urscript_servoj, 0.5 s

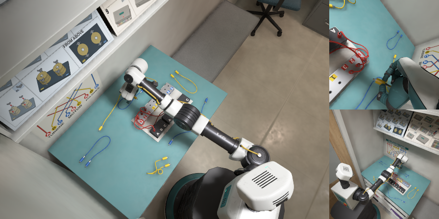R joints 90 10 27 25 -103 -87, 674 -300 145, 9 -26 -96, 16 96 -24, 2, tips 19 33 107, 19 55 109, 7 45 63, -10 43 56, -22 42 51. Torso joints 277. Base. Camera 344 182 1272, 12 -39 -91, -92 -40 5
servoj([1.5646, 0.1806, 0.4701, 0.4317, -1.8038, -1.5106])
rq_move(250)
set_thumb([0.019, 0.033, 0.107])
set_index([0.019, 0.055, 0.109])
set_middle([0.007, 0.045, 0.063])
set_ring([-0.010, 0.043, 0.056])
set_little([-0.022, 0.042, 0.051])
set_torso([0.277])
set_base([0.000, 0.000, 0.0000])

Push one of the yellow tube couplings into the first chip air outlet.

servoj([1.2334, 0.4844, 0.9422, 1.1505, -1.7188, -1.7766])
rq_move(255)
set_thumb([0.019, 0.039, 0.103])
set_index([0.020, 0.046, 0.105])
set_ring([-0.010, 0.044, 0.055])
set_little([-0.021, 0.042, 0.051])
set_base([0.000, 0.000, 0.0001])
